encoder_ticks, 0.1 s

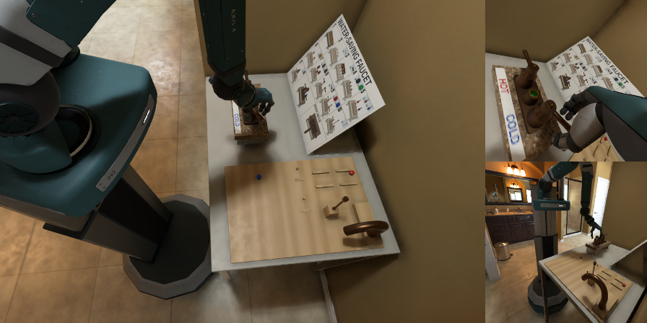R joints -51 52 126 -35 0, 336 362 151, 0 0 -100, 64 77 0, 36, tips 15 21 124, 24 72 125, 7 72 125. Torso joints 891. Base. Camera 408 -139 772, -10 46 -88, 97 26 2
1471,2644,3477,1651,2052,36,15,21,124,24,72,125,7,72,125,891,0,0,2048

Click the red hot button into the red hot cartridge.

1487,2642,3513,1617,2051,37,15,21,124,24,72,125,7,73,125,891,0,0,2048
